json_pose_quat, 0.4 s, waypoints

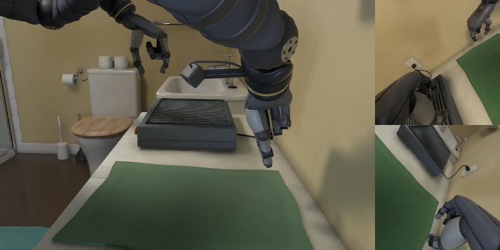R 478 -488 117, 16 -17 -97, 74 67 0, 22, tips 15 20 124, 16 71 125, 6 43 74, -10 40 66, -22 39 59. L 487 -143 232, 4 -4 -100, -75 66 -5, 23, tips 15 -20 124, 15 -72 125, 6 -43 74, -10 -40 66, -21 -39 60. Camera 53 -752 314, 64 71 -29, 74 -67 1
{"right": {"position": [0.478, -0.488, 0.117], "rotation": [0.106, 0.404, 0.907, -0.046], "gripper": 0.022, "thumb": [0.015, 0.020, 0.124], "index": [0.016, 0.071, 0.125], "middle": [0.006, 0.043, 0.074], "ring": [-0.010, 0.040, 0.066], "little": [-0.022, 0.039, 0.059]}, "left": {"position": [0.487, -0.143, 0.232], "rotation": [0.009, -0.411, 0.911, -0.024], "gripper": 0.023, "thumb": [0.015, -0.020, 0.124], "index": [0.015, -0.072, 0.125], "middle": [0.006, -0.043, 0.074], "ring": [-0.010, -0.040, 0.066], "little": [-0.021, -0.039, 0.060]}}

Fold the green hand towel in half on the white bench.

{"right": {"position": [0.489, -0.493, 0.110], "rotation": [0.093, 0.405, 0.909, -0.037], "gripper": 0.024, "index": [0.016, 0.075, 0.125], "middle": [0.006, 0.043, 0.075], "ring": [-0.010, 0.041, 0.066], "little": [-0.020, 0.039, 0.060]}, "left": {"position": [0.422, -0.184, 0.204], "rotation": [0.022, -0.206, 0.978, -0.034], "gripper": 0.024, "thumb": [0.015, -0.020, 0.125], "index": [0.015, -0.075, 0.125]}}
